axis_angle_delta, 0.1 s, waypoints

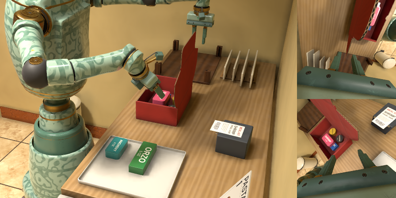R 535 -203 199, 28 55 -79, 81 -58 -12, 69. L 630 189 264, 0 0 -100, -100 6 0, 32. Base. Camera 830 -1368 832, -23 84 -49, 96 27 2

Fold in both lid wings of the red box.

right position: 1.0 -0.8 0.6; rotation: 0.30 -0.32 0.90 10.0
left position: 0.0 0.0 0.0; rotation: -0.89 -0.06 0.44 0.1
base: 0.0 0.1 0.0
